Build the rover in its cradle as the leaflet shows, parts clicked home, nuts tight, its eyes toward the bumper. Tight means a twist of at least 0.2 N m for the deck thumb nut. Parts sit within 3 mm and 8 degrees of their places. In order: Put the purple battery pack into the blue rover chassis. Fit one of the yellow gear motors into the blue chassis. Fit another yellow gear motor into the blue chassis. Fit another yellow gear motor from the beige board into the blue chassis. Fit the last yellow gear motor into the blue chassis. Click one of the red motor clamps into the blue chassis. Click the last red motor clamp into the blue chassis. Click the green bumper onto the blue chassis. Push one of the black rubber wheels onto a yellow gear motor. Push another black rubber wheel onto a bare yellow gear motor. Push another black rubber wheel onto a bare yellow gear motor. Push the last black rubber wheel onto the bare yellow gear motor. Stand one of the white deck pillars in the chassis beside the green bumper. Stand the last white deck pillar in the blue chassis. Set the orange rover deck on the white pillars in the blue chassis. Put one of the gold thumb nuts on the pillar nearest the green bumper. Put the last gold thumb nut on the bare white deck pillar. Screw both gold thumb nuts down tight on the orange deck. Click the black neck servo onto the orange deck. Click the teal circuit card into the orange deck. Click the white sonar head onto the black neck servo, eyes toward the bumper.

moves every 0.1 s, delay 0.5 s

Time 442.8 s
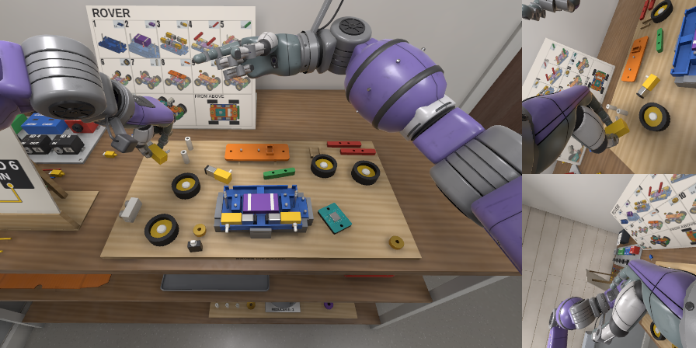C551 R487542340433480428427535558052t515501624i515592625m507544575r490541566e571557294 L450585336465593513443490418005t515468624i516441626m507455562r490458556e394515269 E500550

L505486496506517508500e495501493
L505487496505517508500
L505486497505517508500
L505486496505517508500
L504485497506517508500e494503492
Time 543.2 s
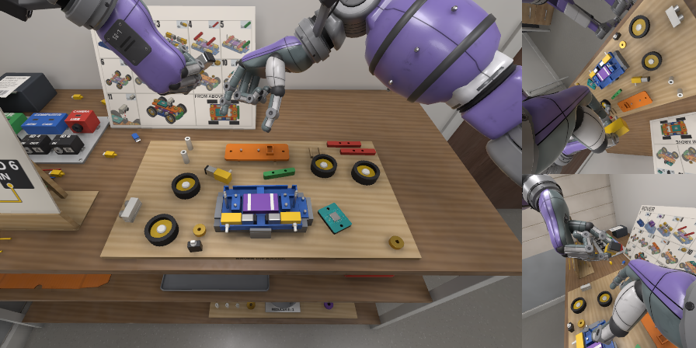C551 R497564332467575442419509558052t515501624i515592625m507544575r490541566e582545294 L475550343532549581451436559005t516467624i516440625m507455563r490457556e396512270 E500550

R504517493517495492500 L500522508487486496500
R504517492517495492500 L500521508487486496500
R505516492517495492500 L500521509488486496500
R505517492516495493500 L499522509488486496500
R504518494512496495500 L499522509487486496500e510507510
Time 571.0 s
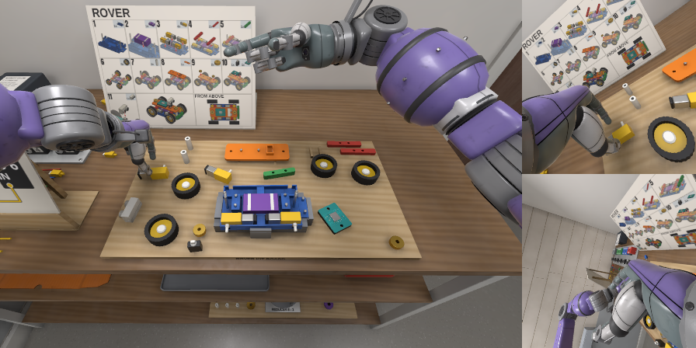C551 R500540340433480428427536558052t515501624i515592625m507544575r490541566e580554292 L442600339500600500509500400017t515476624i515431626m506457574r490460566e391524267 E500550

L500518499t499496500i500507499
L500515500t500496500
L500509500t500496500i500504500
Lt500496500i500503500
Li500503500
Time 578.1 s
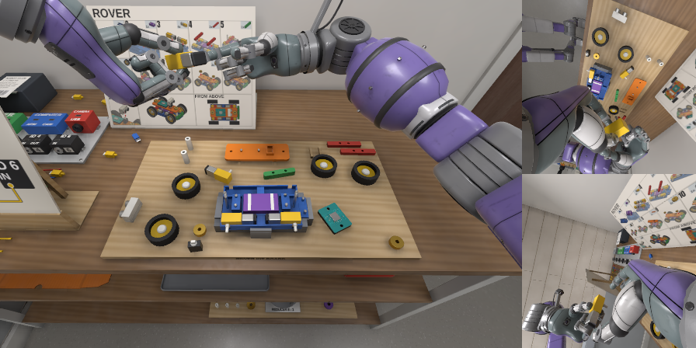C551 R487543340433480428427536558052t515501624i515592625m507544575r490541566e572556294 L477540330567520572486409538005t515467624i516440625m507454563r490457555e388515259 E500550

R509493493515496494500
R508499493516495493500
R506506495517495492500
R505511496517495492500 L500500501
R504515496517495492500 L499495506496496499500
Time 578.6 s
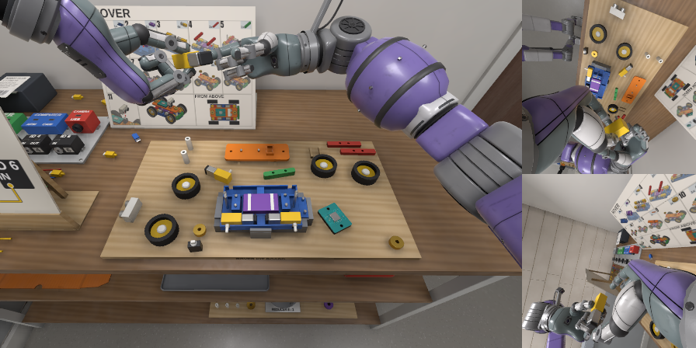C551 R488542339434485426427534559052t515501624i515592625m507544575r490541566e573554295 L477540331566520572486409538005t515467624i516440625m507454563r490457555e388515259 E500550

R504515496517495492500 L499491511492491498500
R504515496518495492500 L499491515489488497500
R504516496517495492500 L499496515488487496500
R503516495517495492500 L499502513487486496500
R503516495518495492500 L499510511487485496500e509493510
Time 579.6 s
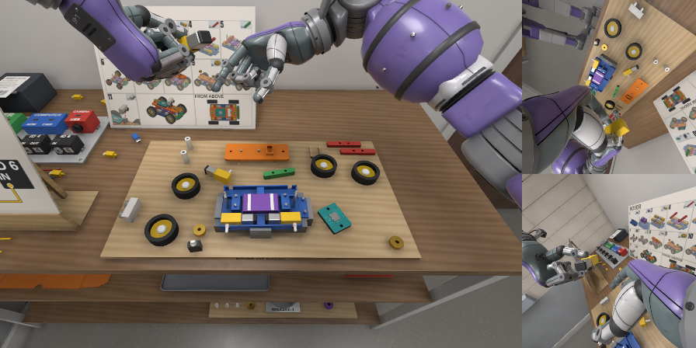C551 R494555334452548427423517561052t515501624i515592625m507544575r490541566e578547295 L476539338551533580470420552005t515467624i516440625m507454563r490457555e393511265 E500550

R504517494517495492500 L500521508487486497500
R503516494517495492500 L500522508487486497500
R503517494517495492500 L500522508487486496500e509500510
R503517494517495492500 L500521508487486496500
R504517493517495493500 L500521508487486496500
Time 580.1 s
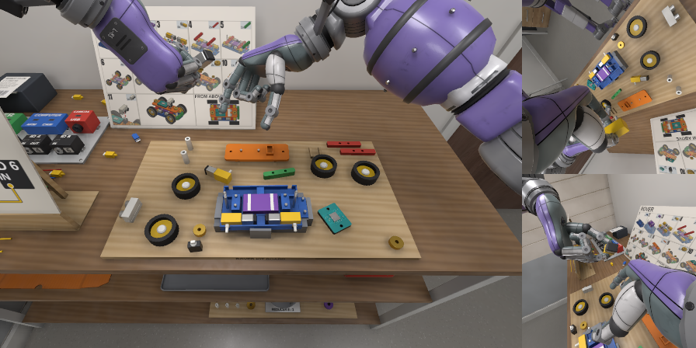C551 R497564332467575442419509558052t515501624i515592625m507544575r490541566e582546294 L475550343532549581451436559005t515467624i516440625m507454563r490457555e396511270 E500550

R504516493517495493500 L500521508488486497500
R505517493517495492500 L500521509488486496500
R505517492517495492500 L500521509487486496500
R505517492516495493500 L500521509487486496500
R504519494513496495500 L500521509487486497500
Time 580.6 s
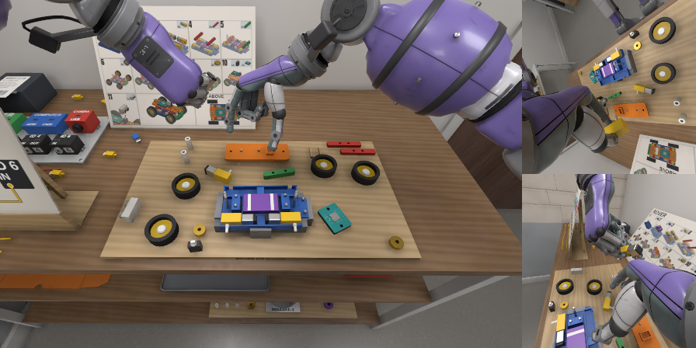C551 R499573330482591464415504553052t515501624i515592625m507544575r490541566e586546292 L474561346518565574434452557005t515467624i516440625m507454563r490457555e400511275 E500550

R503519496508498496500e505503496 L500522509487486496500e512507511
R501512498504499498500 L499522509488486496500
L498522509488486497500
L499521510487486497500
L499521510487486496500
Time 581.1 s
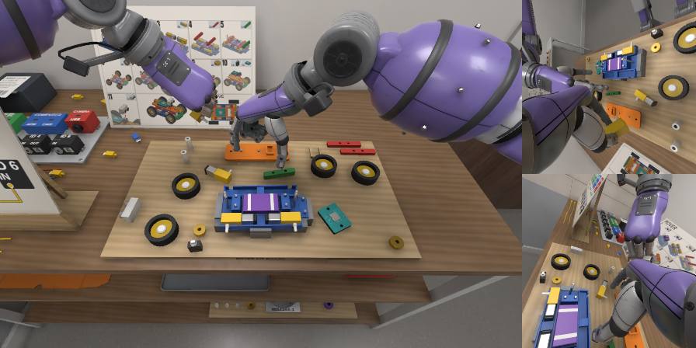C550 R502583327497600495411500545052t515501624i515592625m507544575r490541566e592547288 L474574351504581558416472546005t515467624i516440625m507454563r490457555e407516282 E500550

L499521510488486496500
L499522511487486496500
L498521512487486496500
L498521513488486497500e519514511
L498521513488486497500
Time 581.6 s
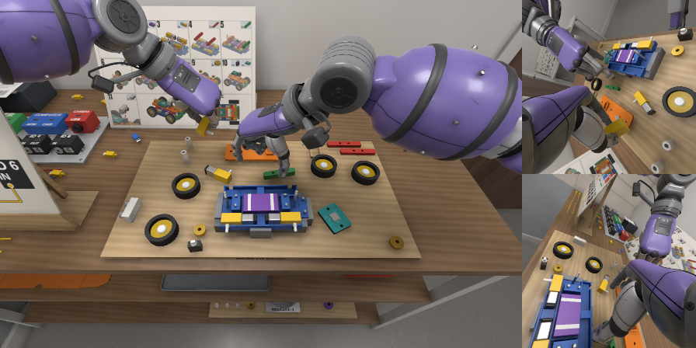C550 R503587326500600500410500544052t515501624i515592625m507544575r490541566e593548288 L473586355498593537405486528005t515467624i516440625m507454563r490457555e413522288 E500550

L498521513488486497500
L498521510491489497500
L499520506494493498500
L500513502
hold
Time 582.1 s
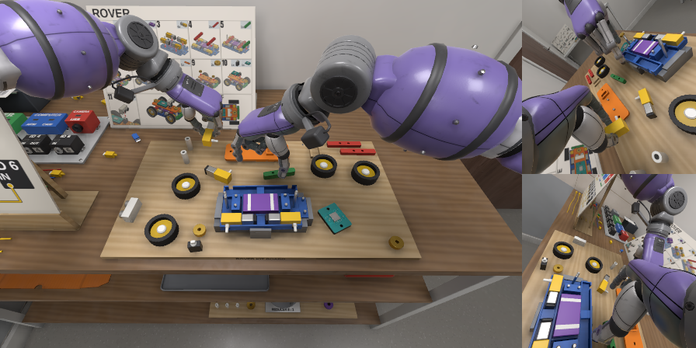C551 R503587326500600500410500544052t515501624i515592625m507544575r490541566e593548288 L472597360498599514400497505005t515467624i516440625m507454563r490457555e422530294 E500550

hold
hold
L501489499500496500500
L504478497500492500500
L507475493500487500500
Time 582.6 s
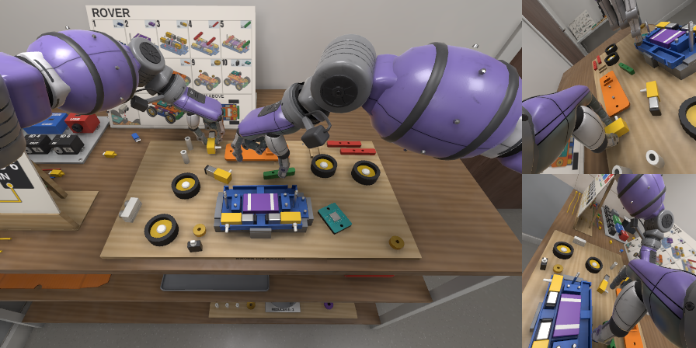C551 R503587326500600500410500544052t515501624i515592625m507544575r490541566e593548288 L472606363501600501400501491005t515467624i516440625m507454563r490457555e429538296 E500550

L509480490500483500500
L506483488500480500500
L501486487500480499500
L495489486500480499500
L490493486500480500500
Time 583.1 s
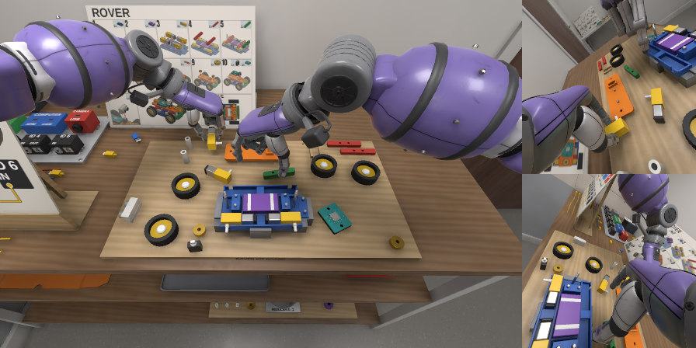C551 R503587326500600500410500544052t515501624i515592625m507544575r490541566e593548288 L473600362500600502401501484005t515467624i516440625m507454563r490457555e425534295 E500550

L485496485500480500500e483476484
L482497485500480500500e482483483
L480498485499480499500e483486483
L480499485499480500500e484488483
L481499486500480500500e483494483
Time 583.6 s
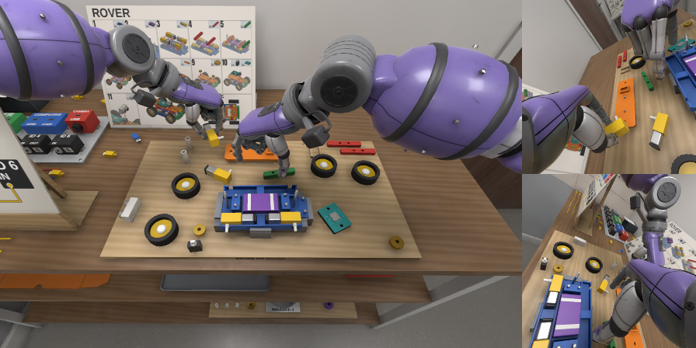C551 R503587326500600500410500544052t515501624i515592625m507544575r490541566e593548288 L473592355500600502415501447005t515467624i516440625m507454563r490457555e412518287 E500550

L481502487500480500500e482504484
L480505490500479500500e480514484
L480507492500479500500e481524486
L480510493500480500500e483525487
L479512494500480500500e487521490
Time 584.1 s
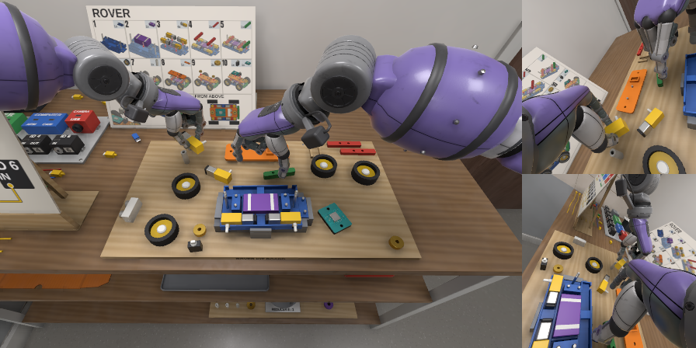C550 R503587326500600500410500544052t515501624i515592625m507544575r490541566e593548288 L463592347499600502438501421005t515467624i516440625m507454563r490457555e403512278 E500550

L479512495500480500500
L480513495500480500500
L480513494500480501500
L481513494500481501500
L485515496500485500500
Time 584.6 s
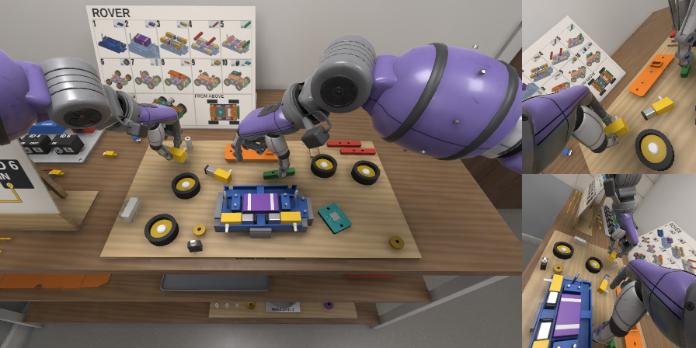C551 R503587326500600500410500544052t515501624i515592625m507544575r490541566e593548288 L454595343499600501467501406005t515467624i516440625m507454563r490457555e395519271 E500550

L490517497500490500500
L495512499
hold
hold
L500499500500499500500
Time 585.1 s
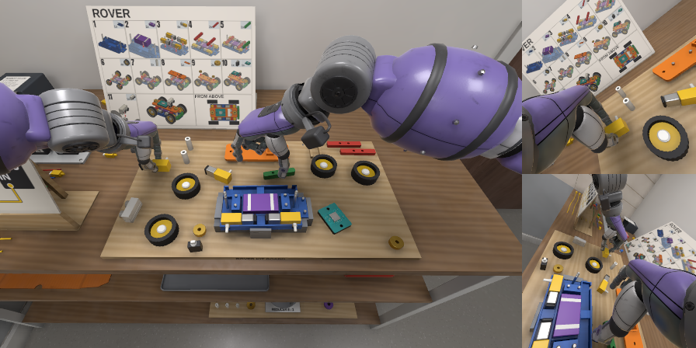C550 R503587326500600500410500544052t515501624i515592625m507544575r490541566e593548288 L443603340499600501504501400005t515467624i516440625m507454563r490457555e391527268 E500550

hold
hold
hold
L501502499
L501503499
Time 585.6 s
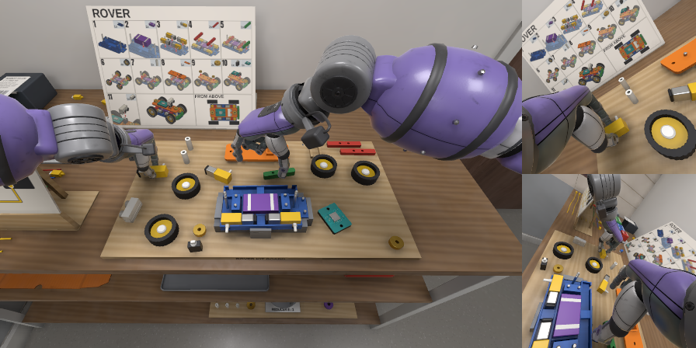C550 R503587326500600500410500544052t515501624i515592625m507544575r490541566e593548288 L441606340498600501509501400005t515467624i516440625m507454563r490457555e392529268 E500550

L501504500499501500500
L500503500
L500502500
hold
hold
R500495503495502502500 Lt503480493i503520492
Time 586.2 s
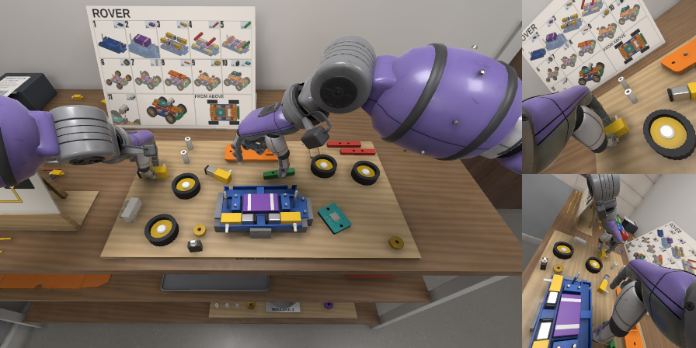C550 R503587326500600500410500544052t515501624i515592625m507544575r490541566e593548288 L442607339499600500509501400005t515467624i516440625m507454563r490457555e392529269 E500550

R500488505489503505500 Lt501493498i501507498
R500484507485504507500 Lt500501500i500499500
R500483507484505507500 Lt500501500i500499500
R500482508483505507500 Lt500501500i500498500
R500481507483505508500 L500499500t500502500i500498500
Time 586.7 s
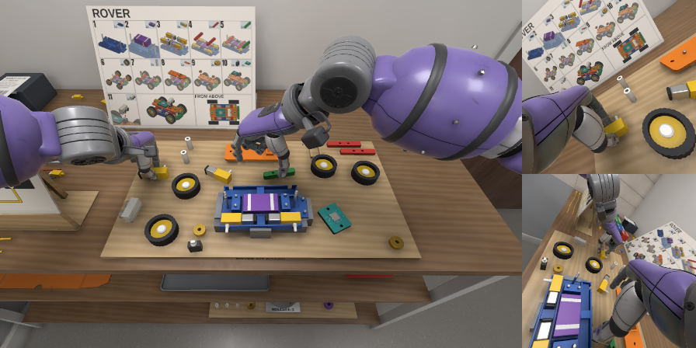C550 R503586327499600498411500545052t515501624i515592625m507544575r490541566e593548288 L442607339499600500508500400006t516468624i516440625m507454563r490457555e392529269 E500550

R500482507483505508500 L500498500t500505500i500495500m500500502r500501502
R500482507483505508500 L500496500t500505500i500495500m500502506r500501505
R500482506483505507500 L500494500m500501504r500501505
R501483505483505507500 L500492500m500502508r500501505
R501482505483505508500 L500489500500501499500r500501505e498492497
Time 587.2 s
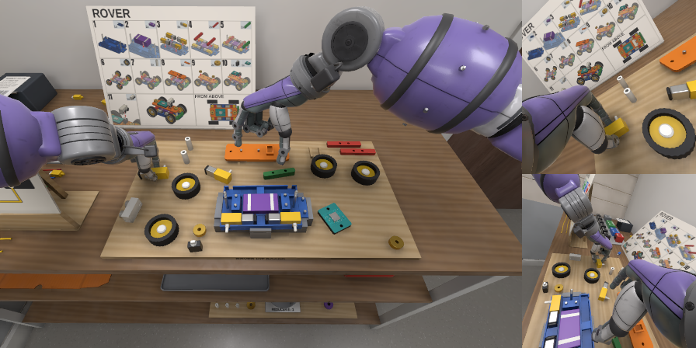C551 R502577329485594470414503552052t515501624i515592625m507544575r490541566e590546290 L442607339498600500508500400010t515470624i516437625m507454563r490457555e392529269 E500550

R501484506484505508500 L500488500t500501500i500499500m500500502r500501505
R500483506483505508500e493498504 L500489500500501499500m500500502r500501504
R500484505483504507500 L500493499m500500502
R501483505483505507500 L500496500m500500502
R501484504483505507500 L500498500m500499502
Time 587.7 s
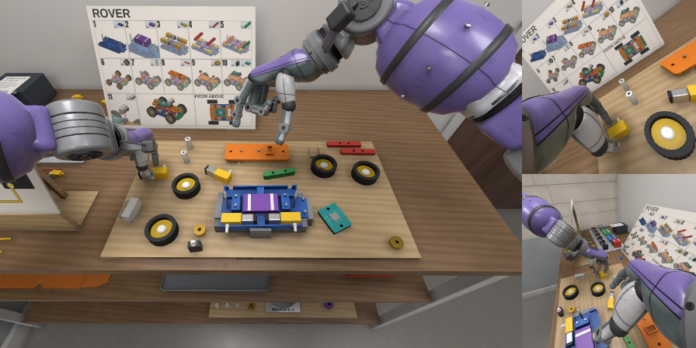C550 R502567331469578445419508558052t515501624i515592625m507544575r490541566e586547292 L442604339499600500508500400016t515475624i516432625m507457571r490459562e391527268 E500550

R500484505483505508500
R500483505483505508500
R500483504483505508500
R500484503483505507500
R500484504483505507500
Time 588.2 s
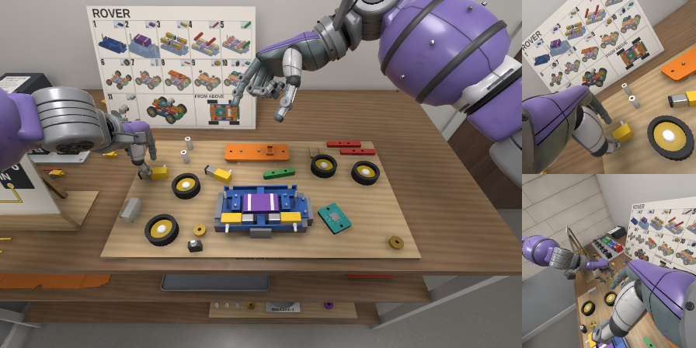C551 R502558333456556430422515561052t515501624i515592625m507544575r490541566e583546293 L442600339500600500507500400017t515476624i516431625m507457573r490460566e391526267 E500550

R500484504484505508500
R500484504483505508500
R500485504483505508500e502504499
R499488504483504508500e502505498
R499492506484505508500
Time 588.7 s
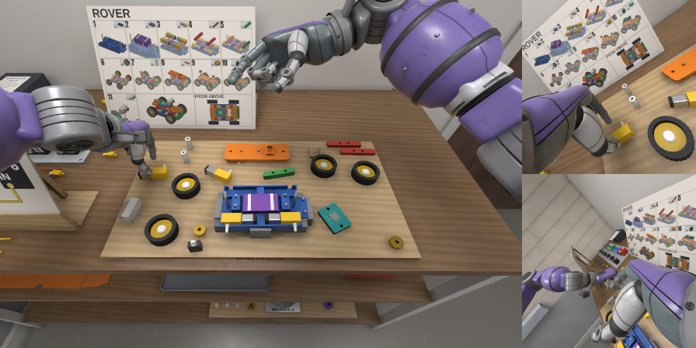C550 R501548335443523421425525562052t515501624i515592625m507544575r490541566e580549294 L442600339500600500507500400017t515476624i516431625m507456574r490460566e391525267 E500550

R498499507486504506500
R499504507489503505500e493515498
R499504505493502503500e493513498
R499502502
hold
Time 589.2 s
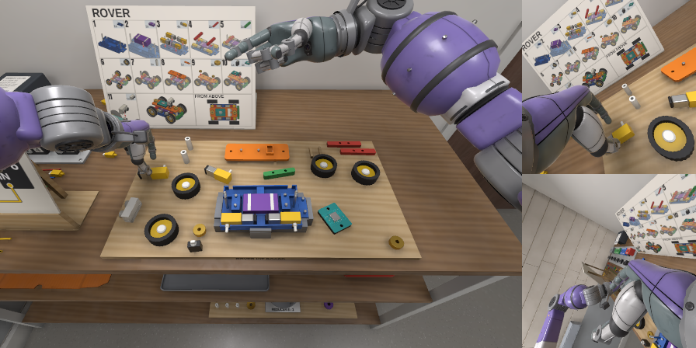C550 R501539337436494424426532560052t515501624i515592625m507544575r490541566e581550293 L442600339500600500507500400017t515476624i516431625m507456574r490460566e391525267 E500550

hold
L500508500500499500500
L500515500500498500500t500498500i500502500
L500518500500498500500t500496500i500504500
L500515500
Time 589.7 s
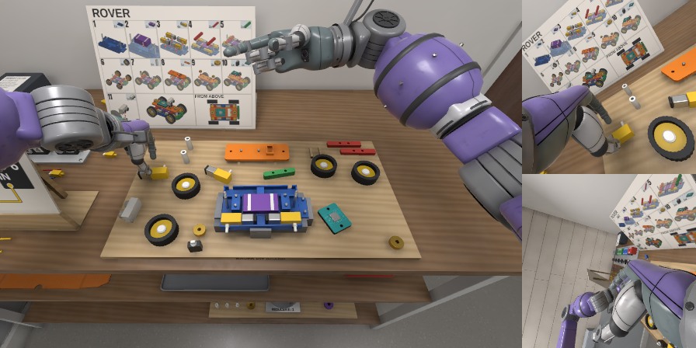C550 R500540340433480428427535558052t515501624i515592625m507544575r490541566e579556292 L442600339500600500507500400017t515476624i516431625m507456574r490460566e391525267 E500550

L500509500t500496500i500504500
Lt500497500i500504500
Lt500497500i500504500
Lt500497500i500504500
Lt499497500i500505500
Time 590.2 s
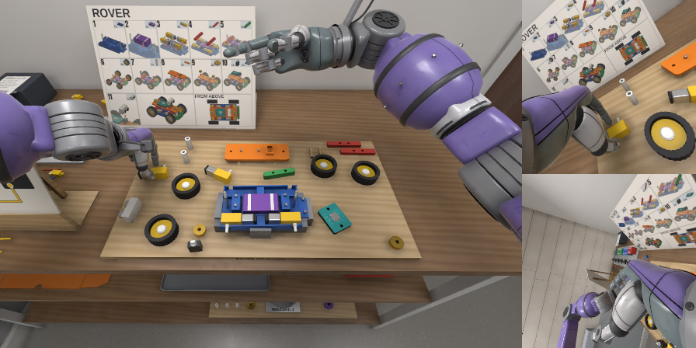C551 R500540340433480428427535558052t515501624i515592625m507544575r490541566e579556292 L442606339500600500509500400014t515473624i516433625m507456574r490460566e391528268 E500550

Lt500497499i500505499
R498500500 L500498500t501486496i502515495m500500497r500500498
R486502502 L501490499500503501500t503476491i505523490r500500497
R473504504 L503481499499507503500t503473489i505525488m500500497
R469505501 L506479499499512506500t503472489i502526488m500500497r500500497e501485501
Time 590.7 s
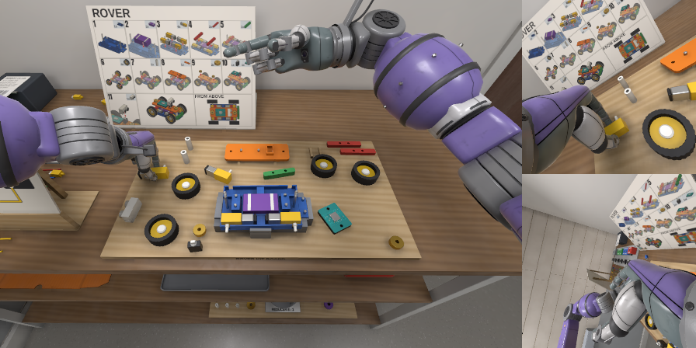C551 R500540340433480428427535558052t515501624i515592625m507544575r490541566e579556292 L442607339500600500509500400008t515469624i516438626m507456574r490460566e392529268 E500550

R474506497 L508482498499516507500t507474490i497526488m500500497r500500497
R486505497 L509485497499518508500i502526488m500500497
L508485497499518508500t509473489m500500497r500500497
R499500500 L509487497499518509500
R500500500 L509486497499518509500i504525488m500500497r500499497
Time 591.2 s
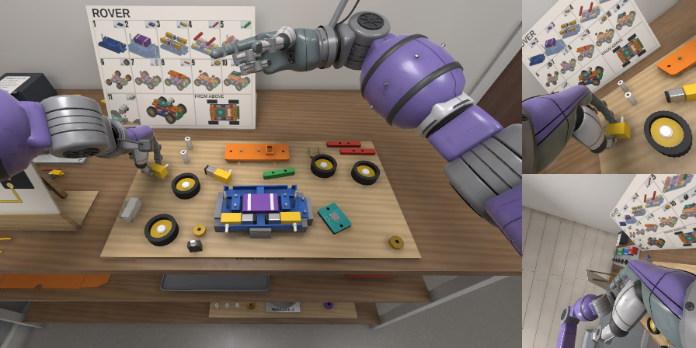C550 R491541341434480428427535558052t515501624i515592625m507544575r490541566e573556294 L443601339495600500500500400004t511467623i518440625m507456571r490460563e392525268 E500550

L509486497499517508500
L508485497500518508500m500500497r500499498e503487501
L508485497501518509500e502487500
L507485497502518509500e499494498
L507487496504517508500m500499499r500499499e497501496
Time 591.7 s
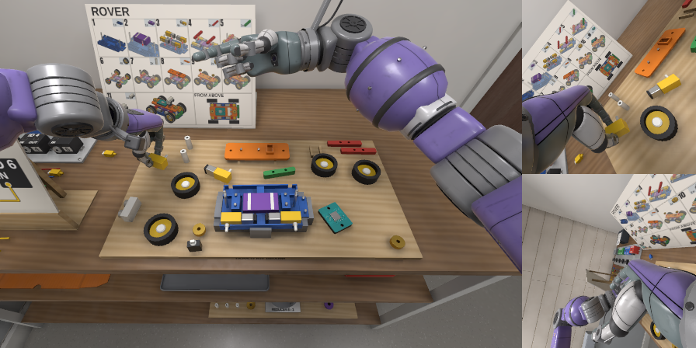C551 R487541340433480428427535558052t515501624i515592625m507544575r490541566e571557294 L447593337480598502468496405005t516468624i517440625m507456567r490459559e393519268 E500550

L506485496505517508500e497498495
L506485496506517508500
L506484497506517508500
L506485496506517508500
L505486496506517508500
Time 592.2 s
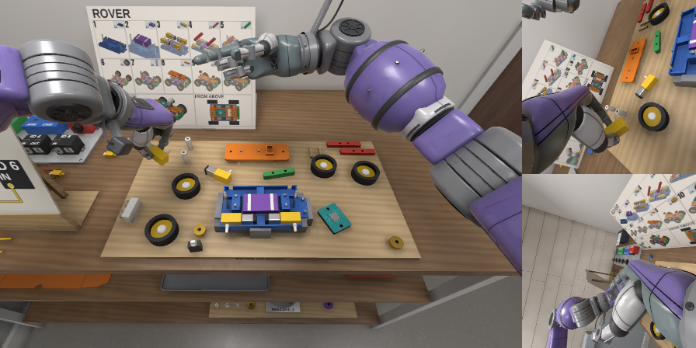C550 R487543340433480428427535558052t515501624i515592625m507544575r490541566e571558294 L450586336468594514441491420005t517468624i516440625m507456564r490458557e393516268 E500550

L505486496506517508500e495501493
L505486497506517508500e496502494
L504486496506517509500
L504485497506517509500
L505486496506517508500t502472488r500499500
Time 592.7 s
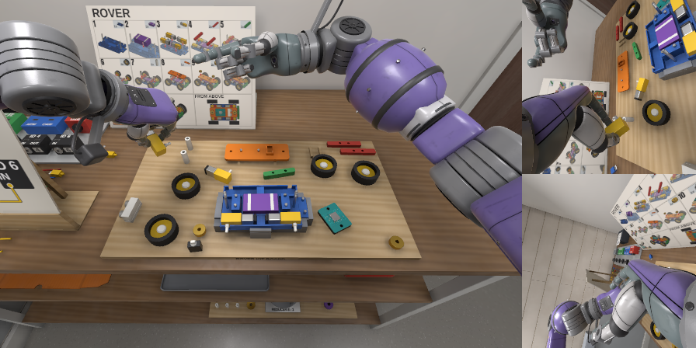C551 R487542340433480428427535558052t515501624i515592625m507544575r490541566e571557294 L453578335462586535420489441005t517468624i516440625m507455563r490458556e391514265 E500550

L505486497506517508500e495502493
L504486496506517508500e495505493
L503487497505516508500
L502492498503510505500
hold
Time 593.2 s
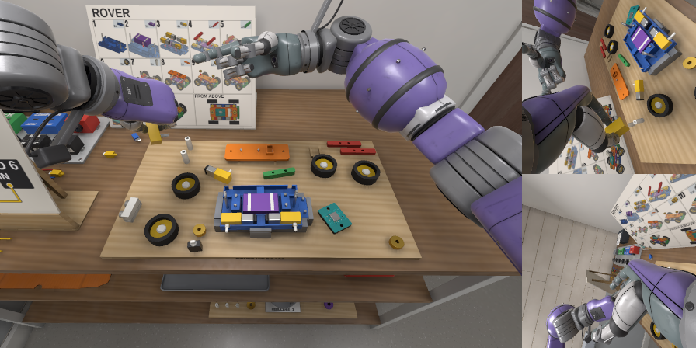C550 R487542340433480428427535558052t515501624i515592625m507544575r490541566e571557294 L455570334463576554409481464005t517468624i516440625m507455563r490457556e390514262 E500550

hold
L500500500
L501499500500501501500
L502494499503507503500t502473489i505526488
L503488498505513506500
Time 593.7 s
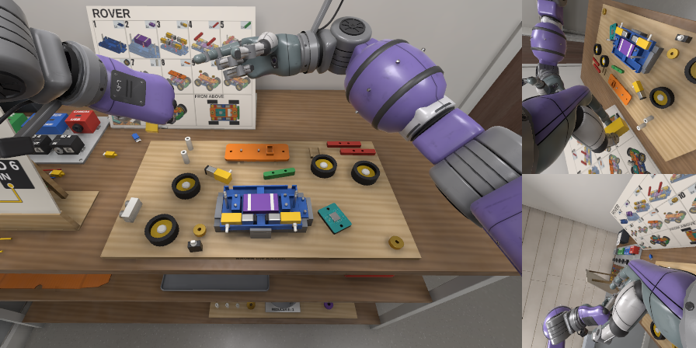C551 R487542340433480428427535558052t515501624i515592625m507544575r490541566e571557294 L457564333470566568405472485005t516467624i516440625m507455563r490457556e388514259 E500550

L503485496506517508500e496503493
L504485497506517509500e495504494
L504487497506517508500e497500494
L504486498506517508500e497498494
L503485497506517508500e499498495
L503485498506517509500e498502497
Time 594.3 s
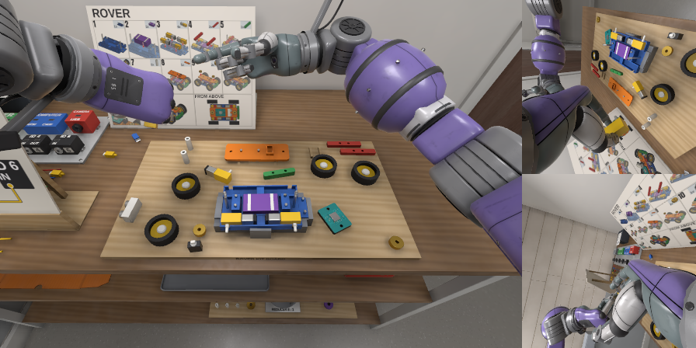C550 R487542340433480428427535558052t515501624i515592625m507544575r490541566e571557294 L458560333476560576406466498005t516467624i516440625m507455563r490457556e387514257 E500550

L503485498506517509500e497504497
L503486498506517508500e499502498
L503486498506517508500e499498497
L503485498506518508500
L503486498506517509500
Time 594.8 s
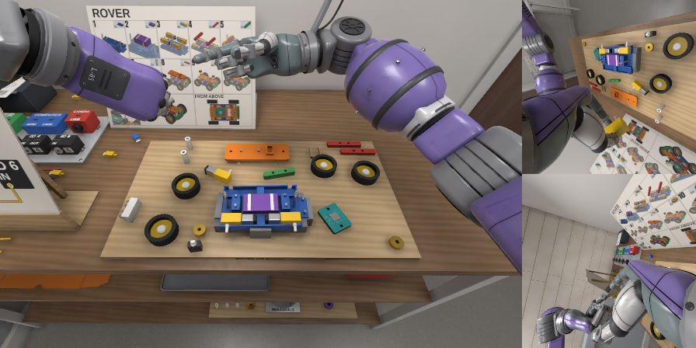C551 R487542340433480428427535558052t515501624i515592625m507544575r490541566e571557294 L461552332493549587416451521005t516467624i516440625m507455563r490457556e385515254 E500550

L503485499506517509500
L503485499506517508500
L503486499506517508500
L504486498507517508500
L505488498507517508500
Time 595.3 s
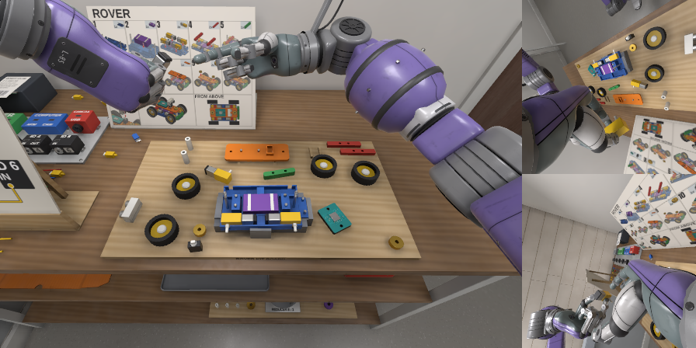C550 R487543340433480428427535558052t515501624i515592625m507544575r490541566e571557294 L463544331515540591434436539005t516467624i516440625m507455563r490457556e385515253 E500550

L505493498507517507500
L506498498508517506500
L508502498510517505500e500502500
L510506497511516505500e499502499
L510508497511516504500
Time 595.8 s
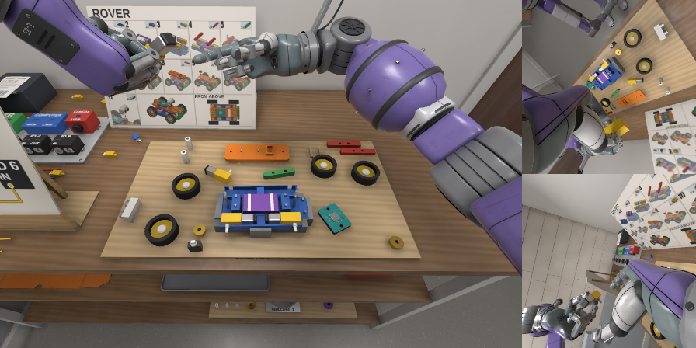C551 R487543340433480428427535558052t515501624i515592625m507544575r490541566e571557294 L466537330537533587458423547005t516467624i516440625m507455563r490457556e386513254 E500550

L511509498510515504500
L513509505507511503500
L515507511503506501500
L510504509501502500500
hold
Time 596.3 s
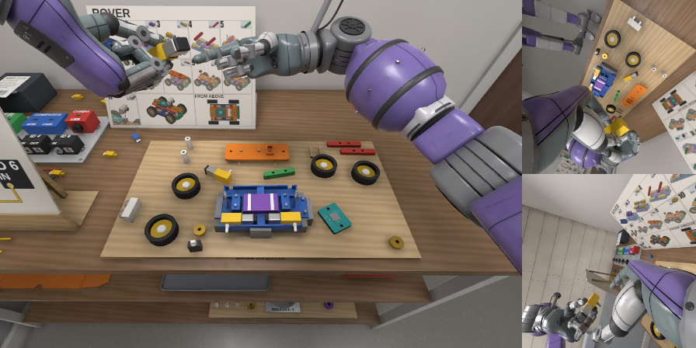C550 R487542340433480428427535558052t515501624i515592625m507544575r490541566e571557294 L471538328559523577480412542005t516467624i516440625m507455563r490457556e385515254 E500550

L500500500t501473489i505527488
hold
R501500500501500500500
R504496497506498498500
R507493494511497495500
